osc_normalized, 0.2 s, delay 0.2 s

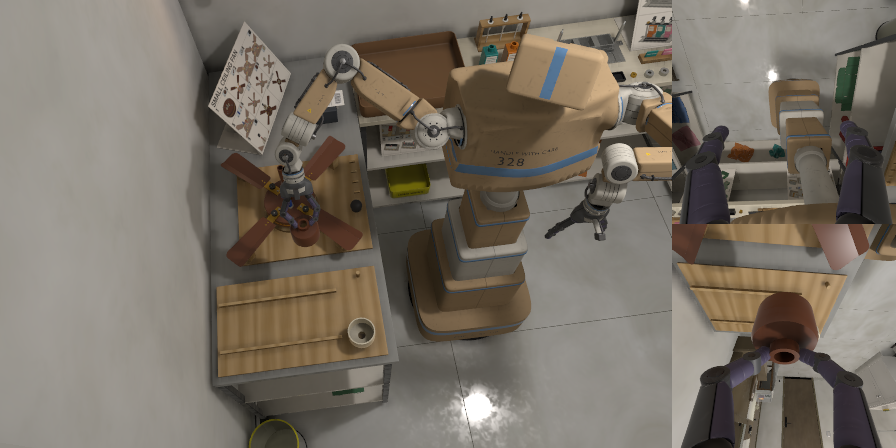R 134 -661 341, 49 2 -87, -3 100 0, 29, tips 0 -23 145, 0 23 146. L 282 91 363, 0 0 -100, 0 -100 0, 126, tips 0 75 146, 0 -74 147. Base. Camera 881 -551 1754, -46 -1 -89, 11 99 -7

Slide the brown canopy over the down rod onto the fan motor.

[-0.312, -0.095, 0.063, 0.002, -0.003, -0.096, 0.77, 0.000, 0.000, 0.000, 0.000, 0.000, 0.000, 0.000, 0.000, 0.000, 0.000, 0.000, 0.000, -1.00, 0.000, 0.000, 0.000, 0.000, 0.000, 0.000, 0.000, 0.000, 0.000]
